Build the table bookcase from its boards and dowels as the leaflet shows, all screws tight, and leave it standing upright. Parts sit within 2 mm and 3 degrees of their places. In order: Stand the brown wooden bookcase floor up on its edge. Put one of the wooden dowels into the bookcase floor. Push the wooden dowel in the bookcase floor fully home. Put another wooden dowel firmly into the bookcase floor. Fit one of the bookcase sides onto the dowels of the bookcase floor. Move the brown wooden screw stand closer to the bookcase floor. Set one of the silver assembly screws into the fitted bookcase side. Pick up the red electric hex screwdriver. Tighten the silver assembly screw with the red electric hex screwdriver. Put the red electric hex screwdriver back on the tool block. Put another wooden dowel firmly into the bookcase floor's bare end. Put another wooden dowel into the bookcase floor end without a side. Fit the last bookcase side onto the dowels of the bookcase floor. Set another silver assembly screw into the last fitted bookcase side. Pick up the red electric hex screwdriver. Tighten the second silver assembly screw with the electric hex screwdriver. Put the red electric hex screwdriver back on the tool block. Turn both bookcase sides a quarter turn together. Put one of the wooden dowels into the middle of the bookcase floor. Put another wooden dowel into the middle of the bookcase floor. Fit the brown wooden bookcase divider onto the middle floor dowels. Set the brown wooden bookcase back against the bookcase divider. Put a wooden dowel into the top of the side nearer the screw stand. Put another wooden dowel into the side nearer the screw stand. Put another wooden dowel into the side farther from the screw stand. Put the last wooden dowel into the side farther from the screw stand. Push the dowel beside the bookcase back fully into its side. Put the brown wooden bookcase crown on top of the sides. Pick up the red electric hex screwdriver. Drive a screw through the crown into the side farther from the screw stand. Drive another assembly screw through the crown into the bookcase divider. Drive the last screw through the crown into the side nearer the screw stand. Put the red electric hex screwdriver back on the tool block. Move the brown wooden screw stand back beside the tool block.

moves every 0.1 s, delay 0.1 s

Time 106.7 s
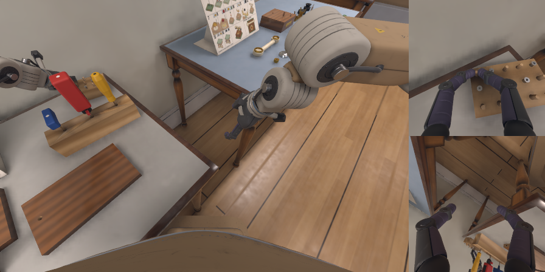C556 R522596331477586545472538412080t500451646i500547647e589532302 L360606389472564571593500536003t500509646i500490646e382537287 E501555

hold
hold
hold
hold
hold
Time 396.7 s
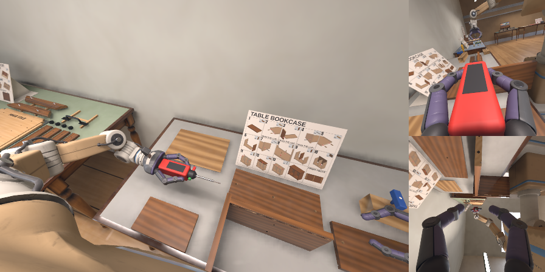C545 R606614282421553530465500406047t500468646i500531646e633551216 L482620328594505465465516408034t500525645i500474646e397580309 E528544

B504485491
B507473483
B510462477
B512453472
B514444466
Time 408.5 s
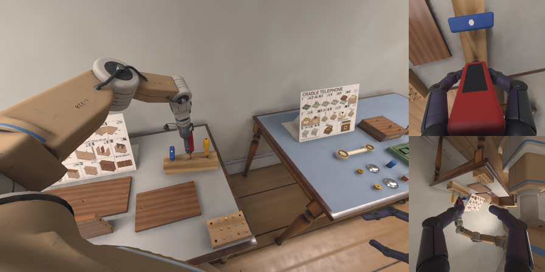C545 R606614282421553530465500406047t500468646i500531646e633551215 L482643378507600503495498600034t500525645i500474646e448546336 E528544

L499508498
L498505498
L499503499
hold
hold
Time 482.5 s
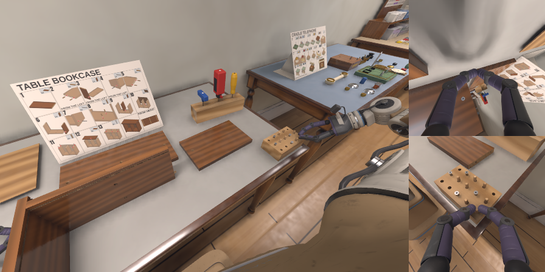C545 R599612367426564521527500596003t500490646i500509646e620539308 L376617280534567566435466568000t500509645i500495647e369549182 E468544

hold
R501492498 L501498499
R500484498e498493502 L501497499t500498499
R499476499499501500500e496487503 L501496498500501500500
R498473498498502500500t500507497e495482503 L502495498
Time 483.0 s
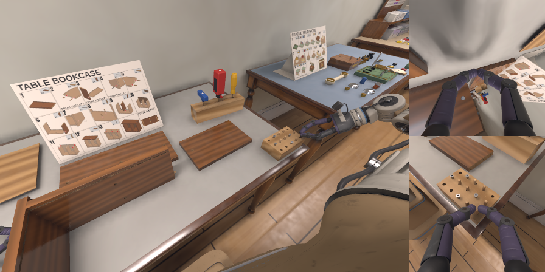C545 R599607367427565521528501596003t500490646i500509647e620535308 L377617279534567566435466568000t500508645i500495647e369549182 E468544

R494477497494505500500e495478505 L503494498500502500500
R489486496490508501500 L504494498
R485492496487510501500 L504493498500502500500
R482494495485512501500 L504492498500502500500
R478494493485513501500 L504491498501503500500
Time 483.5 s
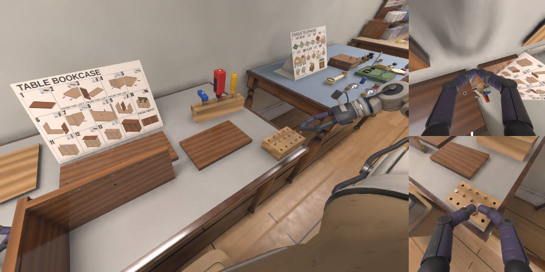C545 R593601366429568520542519589002t500490646i500509647e615521311 L379614279536567565437466570000t500508645i500495647e369548182 E468544

R475494492485512501500 L504492498
R472494492485512500500 L504492498500502500500
R470495491485512500500 L505492498500502500500
R468495491485512500500 L505492499500503499500
R466495490485512501500 L505492498
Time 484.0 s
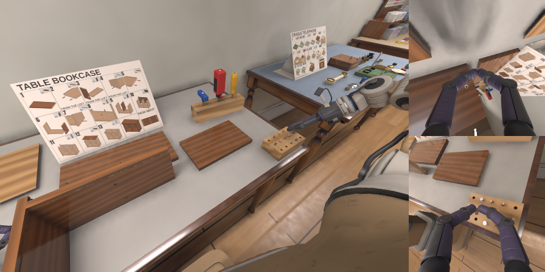C545 R578599362433572516561541568002t500490646i500509647e604507314 L381610278539567563440466573000t500508645i500495647e369547181 E468544

R463495490485512501500 L505492498500502500500
R461496489485512501500 L505491498500502500500
R460496489485513500500 L504491499500503500500
R460496488485512500500e484486500 L504492498
R459497488485512501500e494491496 L505492498501502500500
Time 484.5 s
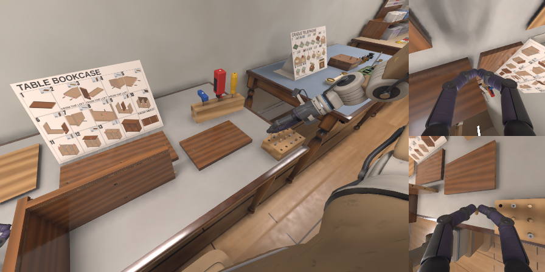C545 R557598356435576511573557538002t500490646i500509647e595498315 L384606278541567562443466575000t500508645i500495647e369545181 E468544

R459497489485512501500e503496494 L506492498501502500500
R460496489486512500500e508501495 L505492498500502500500
R458496489485512500500e504503500 L505491499500503500500
R459497489485512501500 L505491499
R459498489485512501500e491505511 L505492499500502500500
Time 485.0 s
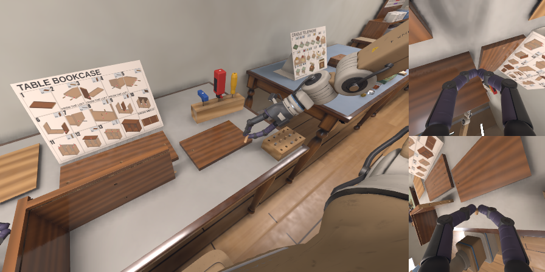C545 R534597351436577504577564504002t500491646i500509647e595498314 L386602278544567561446466577000t500508645i500495647e369544181 E468544

R459497489486513501500e492507512 L505492498500502500500
R461498489486513501500 L505492498500503500500
R463498490485513501500 L505491498
R465498490485512501500e488510514 L505492498500502500500
R466498490485512501500e488511514 L505492499500502500500
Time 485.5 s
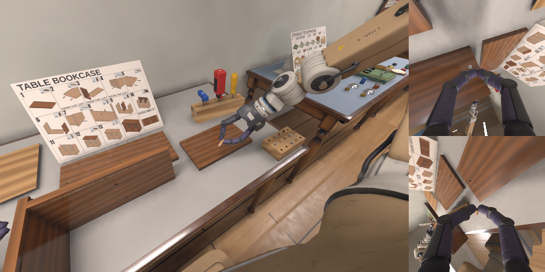C545 R514597345436577498573561469002t500491646i500509647e590501321 L389599277546567559449466579000t500508645i500495647e369543181 E468544

R469498491485513501500e488511514 L506492500500502500500
R472498492485513501500e489511513 L507494501500502500500
R475498493485512501500e488510512 L508497502
R478498494486512501500e486508510 L508498503
R480499495486512501500 L508498504
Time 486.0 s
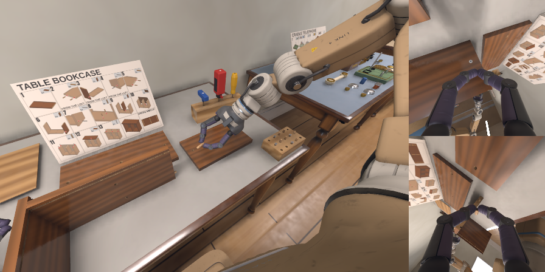C545 R498597341434575492562548438002t500491646i500509647e583506327 L392597278547567558451466580000t500508645i500495647e369543182 E468544

R485499496487511501500 L508499503
R488498496488510501500 L507499503
R488498494491508501500 L505499502
R487499492494505501500e492506506 L505498501
R487499491e493507506 L504498501
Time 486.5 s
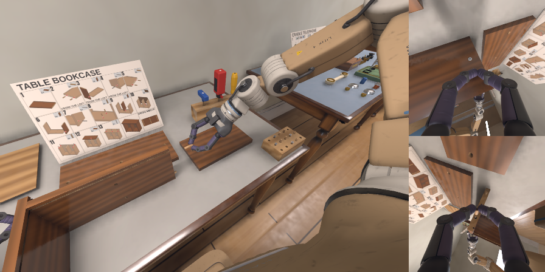C545 R490597338432572488550535421002t500491646i500509647e579508330 L395597280547567558451466580000t500508645i500495647e369543183 E468544

R489499492499501500500e494507505 L503498501
R495499495e496503502
hold
R501498499
hold
hold
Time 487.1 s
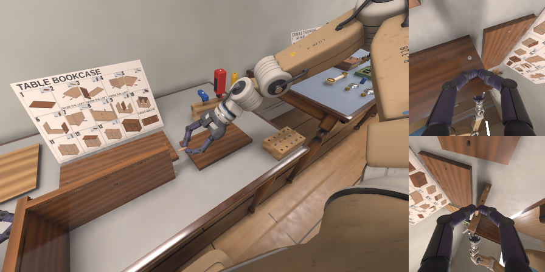C545 R487596336431572488549534420002t500491646i500509647e578509331 L396596280547567558451466580000t500508645i500495647e369543184 E468544

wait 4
R501499501
R502499501
hold
hold
hold
E509500
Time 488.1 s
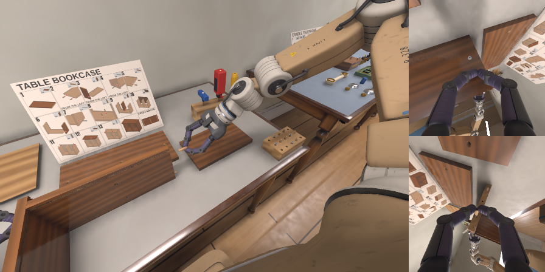C545 R487596337431572488549534420002t500491646i500509647e578510331 L396596280547567558451466580000t500508645i500495647e369543184 E468544

E533500
E565500
E592500
L501499499 E603500
E594500
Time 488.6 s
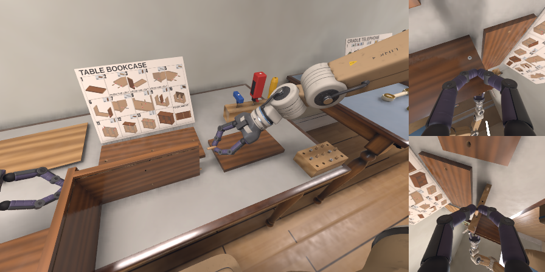C545 R523596335431572511520534408002t500491646i500509647e607510300 L418596312564567539480466592000t500508645i500495647e361543229 E487544

E564500
hold
R500499499
hold
hold
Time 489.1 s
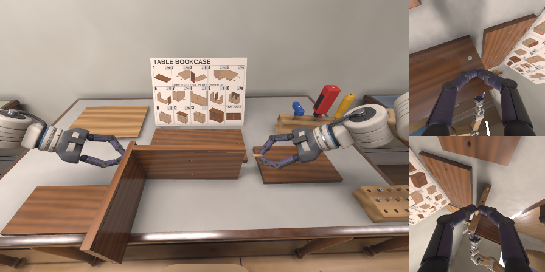C545 R546596328436572526500534406002t500491646i500509647e620510275 L438597328571567524501466594000t500508645i500495647e364543260 E500544

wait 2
R498498499 L505498499i500503498
R495498499 L509498498500499499500
R495499499 L509499498
R497499498 L507499498500500500500i500503499
hold
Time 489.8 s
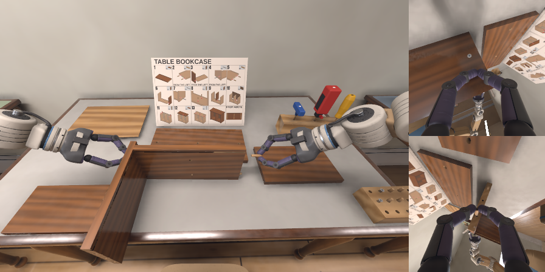C545 R544596328436572526500534406002t500491646i500509647e619509276 L441597328571566524500466594000t500508645i500495646e365543261 E500544

hold
hold
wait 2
R495500500501500498500
R489501500501500497500e492500509
R488501499500500498500e494503509
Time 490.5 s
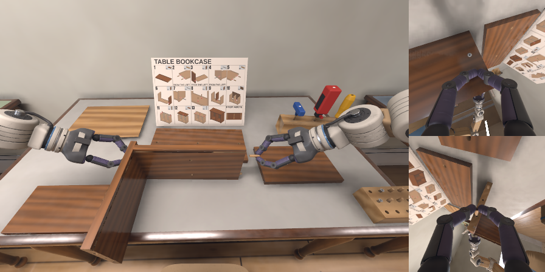C545 R542597328437573527500535406002t500491646i500509647e617509277 L442597327571566524500466594000t500508645i500495646e365543261 E500544

R491499499e496504506
R494499499e496502505
R496499499e497501504
Re498501503
hold
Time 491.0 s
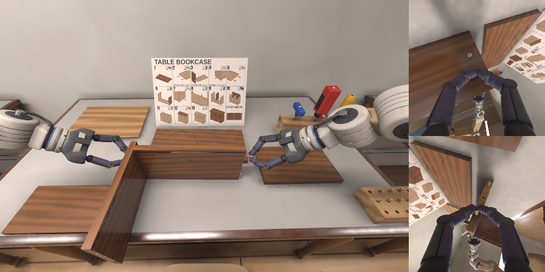C545 R538597328438574526501534406002t500491646i500509647e616510279 L442597327571566524500466594000t500508645i500495646e365543261 E500544

hold
R500499499t500511495i500483492
Rt500517492i500474486
R499499499t500518490i500472484
R498498499t500515492i500476486
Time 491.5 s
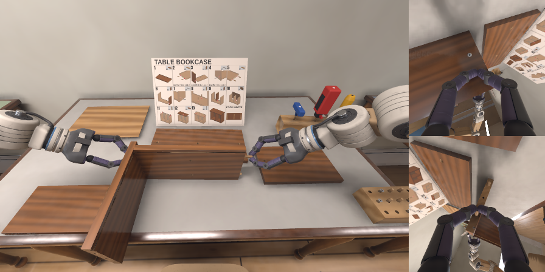C545 R538598328438574526501534406000t500496644i500504644e615510280 L442597327571566524500466594000t500508645i500495646e365543261 E500544

R501498499t500514492i500477486
Ri500478487
Rt500514493
hold
Ri500476486
Rt500513493i500475485
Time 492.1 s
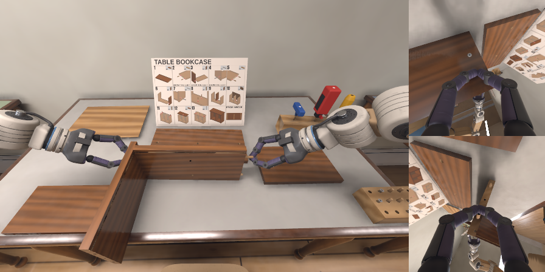C545 R538598328438574527501534406000t500498643i500505646e615510279 L442597327571566524500466594000t500508645i500495647e365543261 E500544

R502497499
R504497499
R507498499
R510499498t500512494i500474484
R510499498
R509499498i500472482
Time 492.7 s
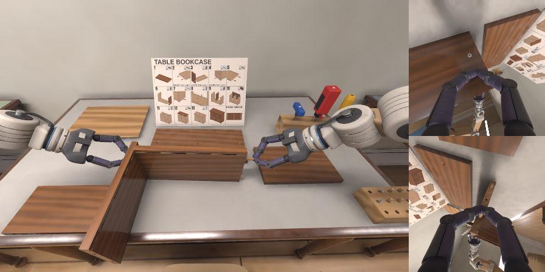C545 R541597328438573527500534406000t500501641i500507648e618511277 L442597327571566524500466594000t500508645i500495647e365543261 E500544

R506499499
Ri500470481
hold
R501499499
Rt500507497i500473484
Rt500501500i500482490
Rt500494503i500492496
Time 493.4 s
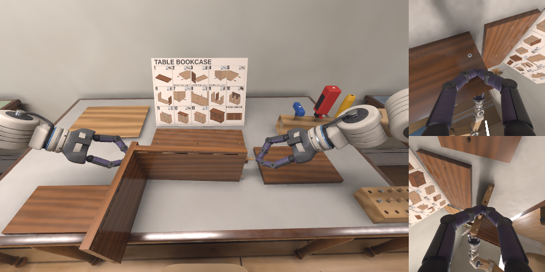C545 R543597328438574527501534406000t500502641i500509648e619511277 L442597328571566524500466594000t500508645i500495647e365543261 E500544

Rt500492503i500495497
hold
R501497499t500493502i500496497
R504495499t500492502i500502499
R508492499t500488502i500509501
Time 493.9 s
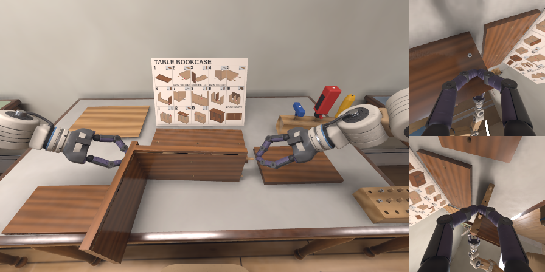C545 R544597328438574526501534406000t500492644i500507647e619510276 L442597327571566524500466594000t500508645i500495647e365543261 E500544

R511488499t500489502i500512501
R512486499i500509501
R511488498t500498501i500504500
R508491499
R504495499i500499499
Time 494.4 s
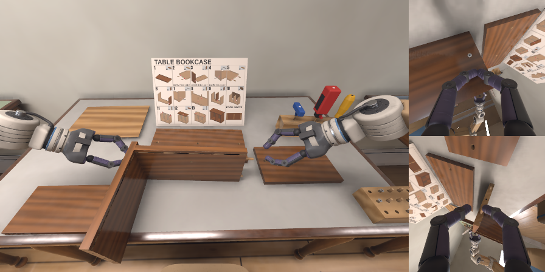C545 R549591328438573527500534406020t500482646i500518648e622508271 L442597328571566524500466594000t500508645i500495647e365544262 E500544

Rt500501500
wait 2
R501499499t500501500i500499500
R503498500
R509497502501502499500
R515495503501504499500
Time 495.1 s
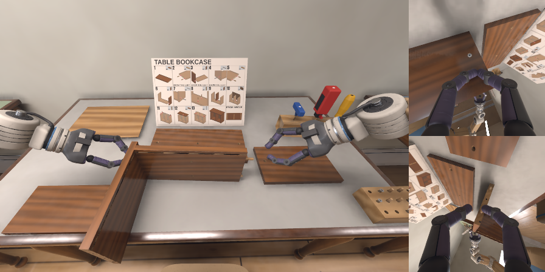C545 R550591328438574527500534406017t500483646i500516647e623508269 L442597328571566524500466594000t500508645i500495647e365543261 E500544

R521494504501506499500 Li500504498
R527493506501508498500e506496487
R533492507502510498500e507495484
R537490506502512498500e510497480
R540490504502513499500e512500477
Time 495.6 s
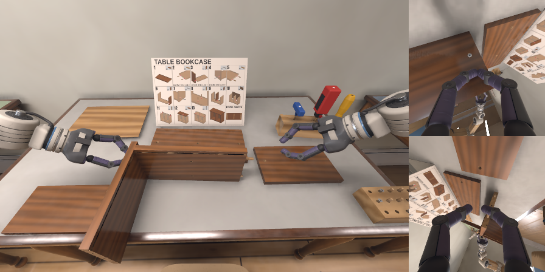C545 R564588332444574537488537408016t500483646i500516647e628507260 L442597328571566524500466594000t500508645i500495646e365543261 E500544

R543491502502513500500e513503474 L500499499
R543492500501514501500e513506473
R542493497500515502500e514509472 Li500503499
R539496494500515504500e514513472
R536499492500514505500e514518473
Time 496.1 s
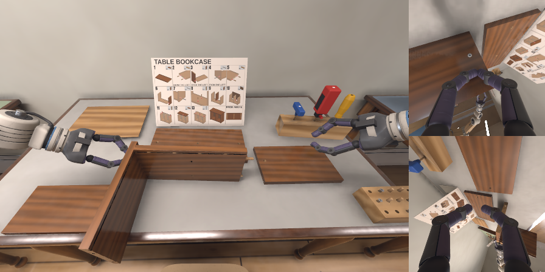C545 R587584333454572552464538415016t500483646i500516647e636512244 L442597328571566524500466594000t500508645i500495646e365543262 E500544

R528504491499513507500e512522477
R520507491498512509500e511527481
R511511491497510510500e511533484
R501513492497507510500e509535490
R489514494496504510500e506536499
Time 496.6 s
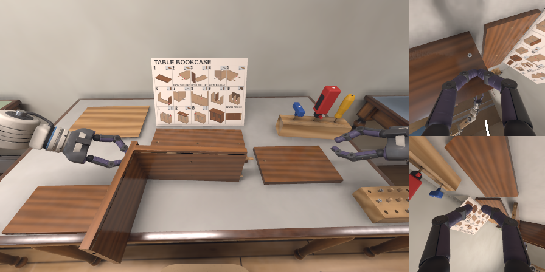C545 R598588329455567559441528424016t500483646i500516647e642527234 L441597328571566524500466594000t500508645i500495647e365544262 E500544

R479514496496501511500e504538505
R470513498496498510500e502537512 Lt500498499
R463511500496494509500e500536518
R456509500496492508500e497533525
R453505499496490505500e494525532 Li500504498
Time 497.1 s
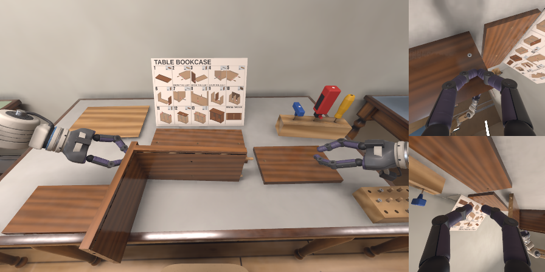C545 R583596328441562552440510420016t500483646i500516647e643545240 L441597328571566524500466594000t500508645i500495647e365543262 E500544

R451503498496488502500e492515535
R453501497497486499500e490508537
R457498496498486496500e488502538
R461498494498486494500e486497538
R468498494499486491500e484489538
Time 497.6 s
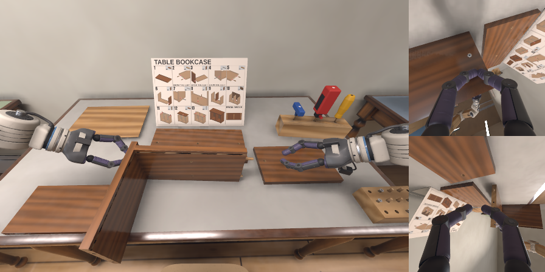C545 R558597326431565533460505408016t500483646i500516647e637548259 L442597328571566524500466594000t500508645i500495646e365543262 E500544

R474498494500487489500e483482537
R482498494500488487500e483477531
R489498495501490486500e484475529
R496497497501492485500e483475524
R501497498502493485500e484472519
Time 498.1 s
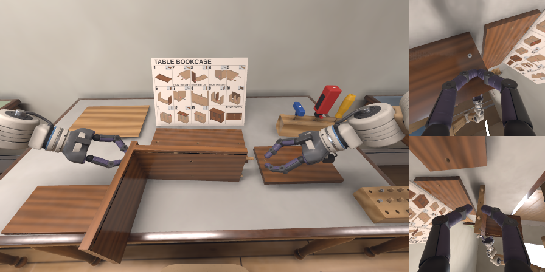C545 R548597324442579520483512402016t500483646i500516647e629537274 L442597328571566524500466594000t500508645i500495646e365543261 E500544

R506497500502494486500e483472515
R509495502503495486500e484473512
R511494502503497487500e486477509 Li500503499
R511494502503498488500e487478507
R511495502502499490500e488480505
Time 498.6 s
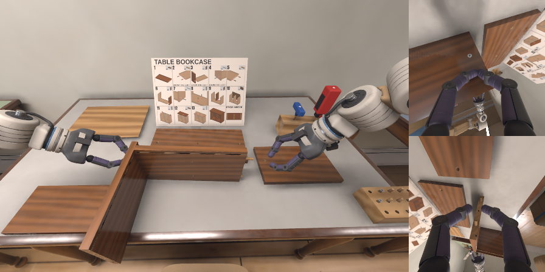C545 R553596325462590519496519402016t500483646i500516647e622523279 L442597328571566524500466594000t500508645i500495646e365543261 E500544

R510495502502499491500e490484504
R508495502502499493500e492488503
R505496501501500496500
R503498500
hold
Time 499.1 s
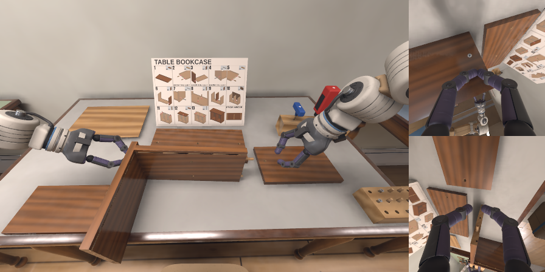C545 R557595326473594521499522402016t500483646i500516647e620518280 L442597328571566524500466594000t500508645i500495647e365543261 E500544

hold
R495499501499501497500 L499498499
R489500504498501494500 L498498499
R482501508498502491500 L497499499500501500500
R478502509497503490500 L496499499
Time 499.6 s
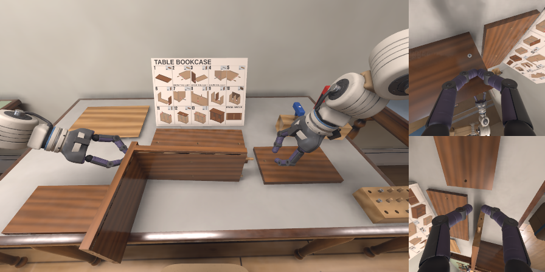C545 R553595328480596519499519402016t500483646i500516647e611515286 L441597328571566524500466594000t500508645i500495647e365543261 E500544

R477501506498503492500 L497499499500501500500
R479499502499502496500 L497498499i500504498
R484499500 L499498499501501500500
R489499499 L500498499
R495499499 L501498499500501501500
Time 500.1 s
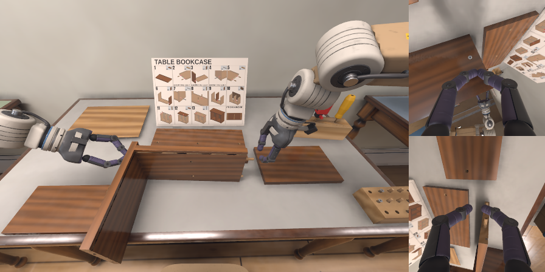C545 R543596330489598517498517401016t500483646i500516647e597513292 L439597328572566523502465594000t500508645i500495646e365543261 E500544

hold
L501498499500500500500
R501499499
hold
hold
hold
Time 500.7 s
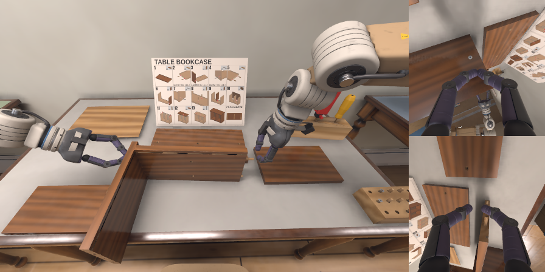C545 R543596330488598517498517402016t500483646i500516647e597513293 L439597328571566523502466594000t500508645i500495646e365543261 E500544

L506499499
L509499499
L509499499
L507498499i500503499
hold
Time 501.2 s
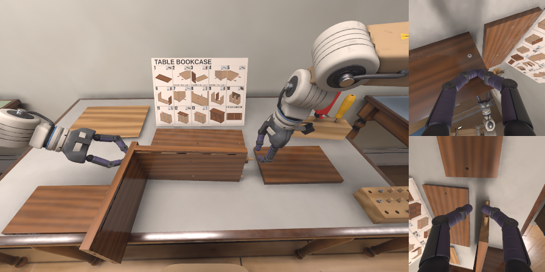C545 R543596330488598517498517402016t500483646i500516647e597513293 L442597328571566523502466594000t500508645i500495646e365544262 E500544

hold
R499499497
R497500496 L503499499
R494500497 L504499498
R492500498 L505498498
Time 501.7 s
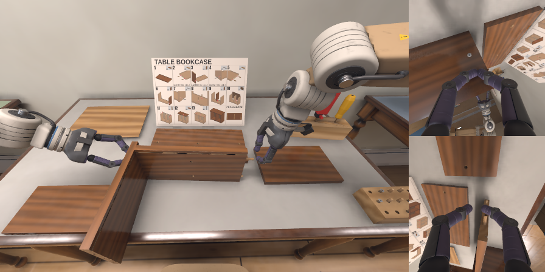C545 R541596330488598517497517402016t500483646i500516647e596513293 L443597328571566523502466594000t500508645i500495646e366544262 E500544

R493499499 L506498499
R495498499 L506498499500501500500
R496498499 L506498499500501500500
Ri500501500 Lt500483491i500523486
Lt500470480i500540467
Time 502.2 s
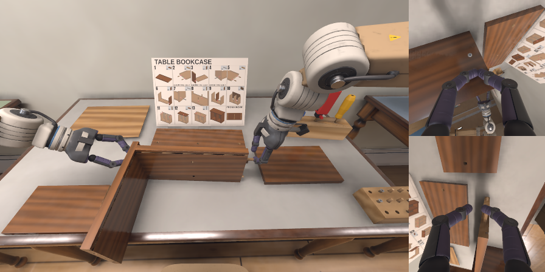C545 R539596329489598517498517401016t500483646i500516647e594513294 L443597327571567522503466594000t500508644i500496646e366543263 E500544

Lt500463472i500548452
Lt500465473
Lt500466474i500548453
R497498499 Lt500466474
R495498499 L506497499
R492498499 L507497499
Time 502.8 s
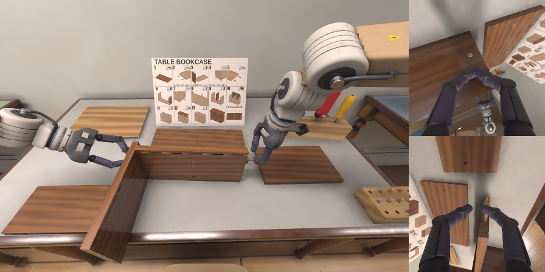C545 R539596329489598517498517401016t500483646i500516646e593513294 L443597327571567522503466594000t500505643i500496645e366543263 E500544

R490498499i500501500 L509497499t500465475i500549453
R488498499 L510497499t500466474i500548453
R487498499 L511497499t500471479i500544462
R485497500 L512497499t500476483i500538470
R484497500501500502500i500502501 L513497499t500474482i500540467
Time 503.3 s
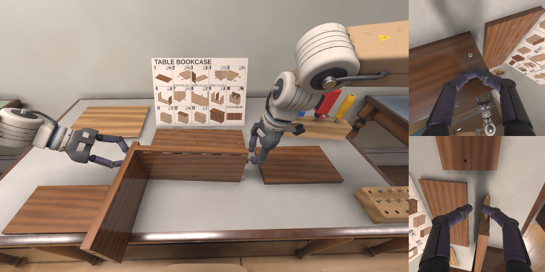C545 R537597330490598517498517401016t500483646i500516646e590513295 L443597327570568523502466594000t500505643i500496645e366543263 E500544

R483497500 L514497499t500466474i500547454
R481497500 L516497499i500548454
R480497499
R481497499 L517497498
hold
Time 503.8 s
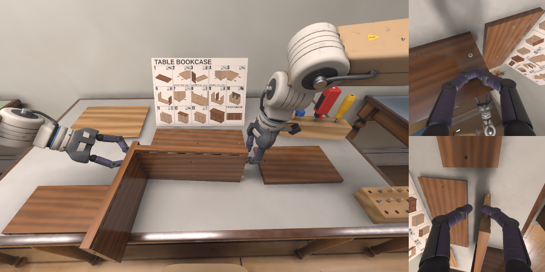C545 R535597330492598517499517401017t500483646i500517646e588513296 L443597328569568523501467594000t500505643i500496644e366543263 E500544

Ri500501501
Ri500500501 Lt500465474i500549454
hold
hold
R490496499i500499500 L513497498
R496497499e503497498 L508497498
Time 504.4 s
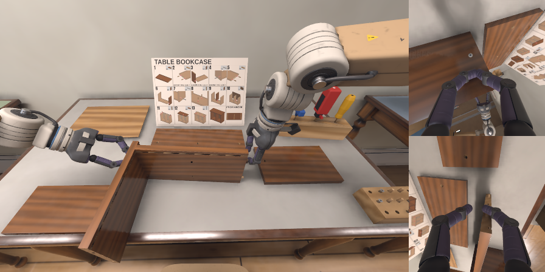C545 R535597329491598517500517401018t500483646i500518647e588513295 L443597327570568523502466594000t500505643i500496644e366543263 E500544

R502497499e506499498 L504497498
R507497499e508501498 L500497498
R512498498i500498500 L496498499
R515499498 L493498499t500467475i500550452
R511499499 L495499499t500467475i500551451
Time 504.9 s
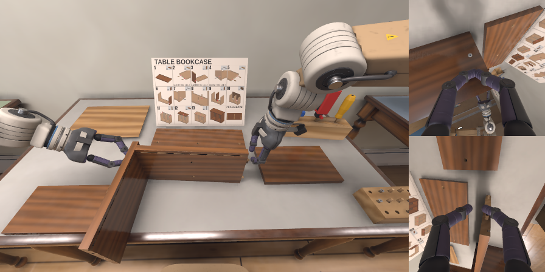C545 R539596329489598518498518402017t500483646i500516647e594512293 L441597327571567522503466594000t500503643i500495646e365543262 E500544

Ri500500499 L498499499
hold
Lt500468475i500549452
Lt500473480i500545461
R503499499 Lt500478485i500538470
R506500499 L501499500t500484489i500531478
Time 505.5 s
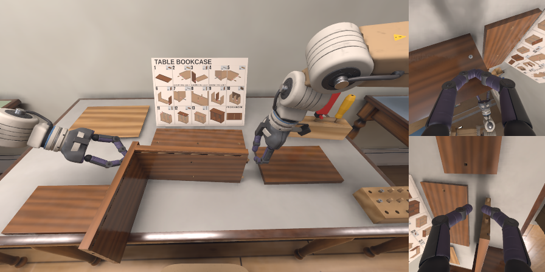C545 R540596330489598518498518402016t500483646i500516646e595512293 L441597327571567522503466594000t500504643i500495646e365543262 E500544

R508500498 L500499500t500490493i500523486
R508500498 L500500500t500495497i500514493
R506500499 Lt500501500i500503499
Lt500502500i500501500
Lt500502500i500500499
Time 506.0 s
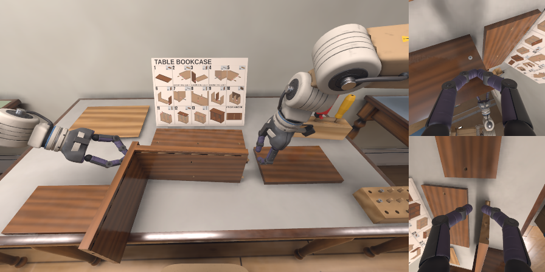C545 R543597329489598518498518402016t500483646i500516646e597513292 L440597328571567522503466594000t500508644i500495646e365544262 E500544

Li500501500
Lt500498499i500503498
Lt500483490i500525483
Lt500470478i500540463
L501495499t500471478i500540462
L501490499t500478484i500533472
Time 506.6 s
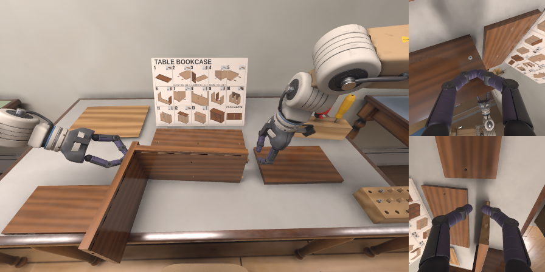C545 R543597329489598518498518402016t500483646i500516646e597513292 L440597328571567522503466594000t500506641i500497644e365543262 E500544

L501484498t500484490i500526481
L501478498t500491494i500519488
L501473499t500497498i500510495
L501468500t500502501i500502500
L501463499t500504502i500497502
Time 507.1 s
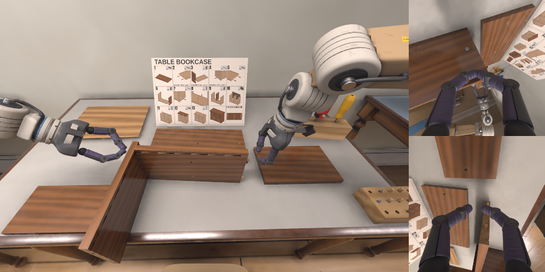C545 R543597329489598518498518402016t500483646i500516646e597513292 L440587328571567522503466594000t500508641i500496644e365540262 E500544

L501460499i500497502
L502465499t500500501i500501500
L502474499t500483491i500524484
L502483499t500469479i500541463
Lt500467474i500542456
